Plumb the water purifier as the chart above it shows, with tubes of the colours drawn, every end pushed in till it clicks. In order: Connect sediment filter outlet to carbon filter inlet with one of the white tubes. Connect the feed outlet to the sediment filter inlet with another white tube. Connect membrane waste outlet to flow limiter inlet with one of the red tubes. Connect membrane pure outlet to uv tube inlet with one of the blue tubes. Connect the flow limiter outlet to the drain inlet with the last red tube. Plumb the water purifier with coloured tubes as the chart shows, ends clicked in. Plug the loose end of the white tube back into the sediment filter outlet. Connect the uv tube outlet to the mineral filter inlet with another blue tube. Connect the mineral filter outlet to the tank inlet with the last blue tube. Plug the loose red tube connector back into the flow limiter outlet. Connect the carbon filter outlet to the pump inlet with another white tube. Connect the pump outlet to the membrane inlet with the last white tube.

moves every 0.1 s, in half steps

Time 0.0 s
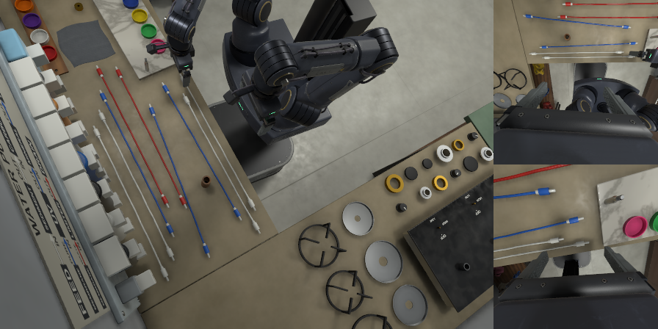C571 R491780410500600500460500592110e519676467 L539708342500600500461500592110e608672372

R502498502 L502498502
R498498502498502502500 L500506496
R492496500496506502500 L494516488498498502500
R482492500494514504500 L485534476496496504500
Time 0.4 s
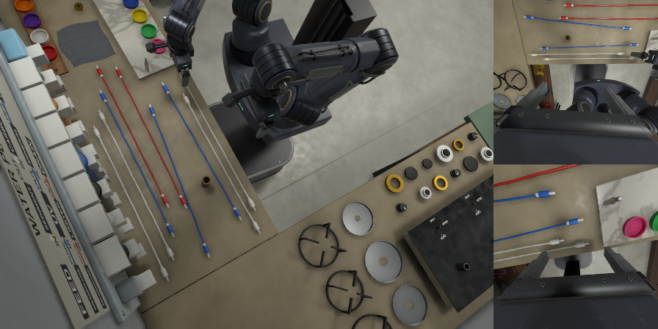C571 R490780410499600498463501593110e519676468 L538710340499600499460500592110e608672371

R472488501490522506460 L477550463494494508460
R466486501486526510460 L471566453494494510460
R464486499484530510460 L467572451492494510460
R464486499484532510500 L465576449492492510460
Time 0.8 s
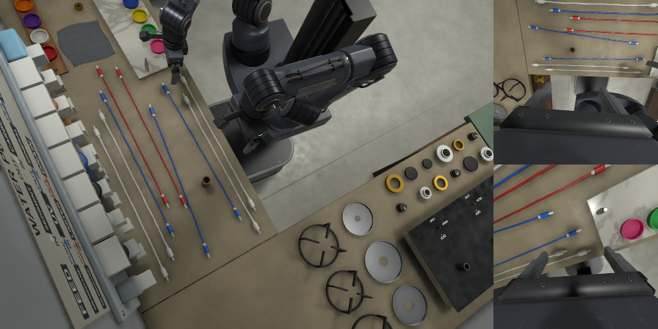C571 R482777410492599490481509598103e521676471 L532724331494600495456502590085e606672367

R464486499484532510500 L461578449492492510460
R468486501484532512460 L459580449492492510460
R472486501484532512460 L457580451490492510462
R474488501484532512460 L457582453488490512500
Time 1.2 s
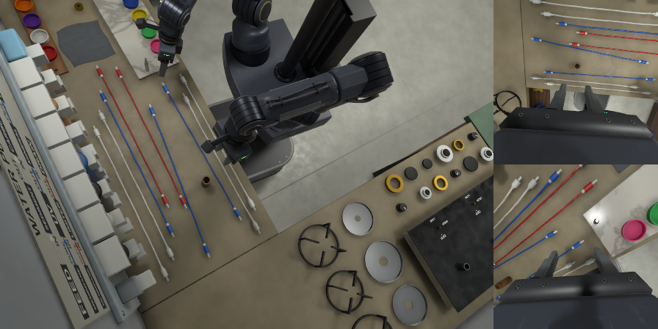C571 R476775409481597482503519598070e524675474 L523740320488599489450504587028e603673356

R474488499484532510460 L453582455488490516500
R474488501484532510460 L453584455486486518500
R474490501484532510473 L453582455484484520500
R472490503484530512500 L459574459482484522500
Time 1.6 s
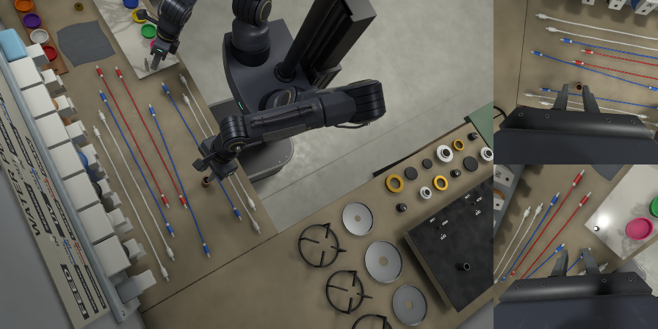C571 R470773409469592477523531592026e526674475 L513758311477595478442505581026e600677341

R468488503484532512500 L463566463483484524500e485524444
R468488503484530510500 L471552469482484522500
R466490503486528508500 L477542472484484520500
R472492503490522508500 L484530482486488516500
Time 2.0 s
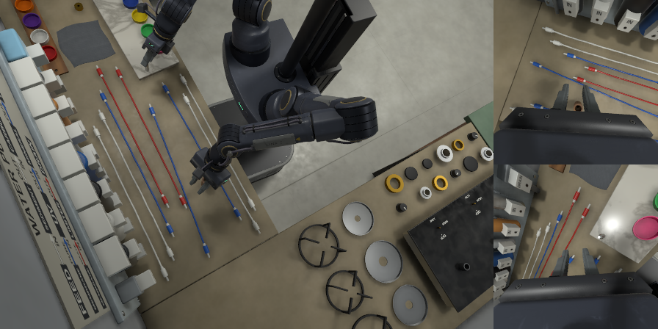C571 R463771409458587475539542582026e527674474 L508768304467588464432505573026e597681331

R480492502494514506500 L492518488490492510500
R490496502496508504500 L498508494494496506500
R496498502
hold
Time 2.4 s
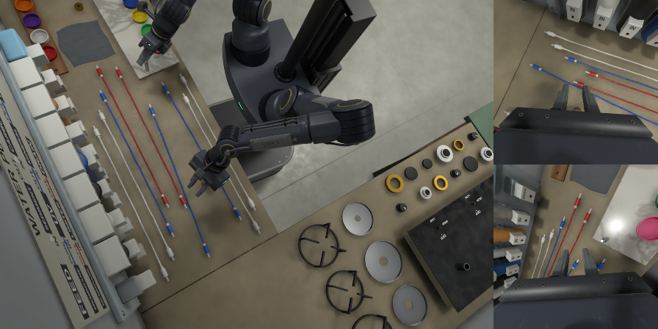C571 R461770409455586476542545579026e527674473 L507770303465585461430505572026e596682330

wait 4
R502498504 L502496502
hold
hold
R502498502 L502498502
hold
hold
